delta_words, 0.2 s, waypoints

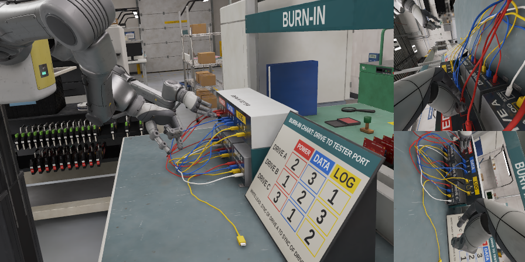R -91 316 941, 41 82 -40, 70 0 71, 15, tips 15 29 134, 16 73 136, 7 47 80, -11 44 71. L 48 342 1413, 88 48 4, -8 6 100, 2, tips 16 -36 135, 17 -59 136, 7 -49 67, -11 -46 60. Base. Camera 523, -2 28 96, 100 7 0

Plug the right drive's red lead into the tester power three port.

R right 0 close 1t500500500i500499500m500500500r500500500 L right 0 tipaway 0 close 2t501486496i502512495m500501501r500500500 B500500500
